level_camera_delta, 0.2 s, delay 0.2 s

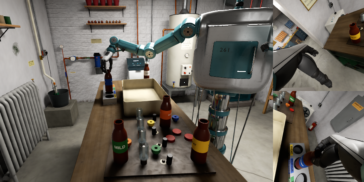R -215 239 1109, 0 100 0, -58 0 -81, 26, tips 15 26 124, 24 67 125, 7 68 125. L 508 193 475, 0 100 0, 37 0 93, 96, tips 15 12 123, 21 -106 124, 4 -106 125. Base. Camera 453, -1 34 94, 100 1 0

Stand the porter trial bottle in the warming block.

R499510499500500500485t501513496i499494498m500493498 L500500500 B500500500
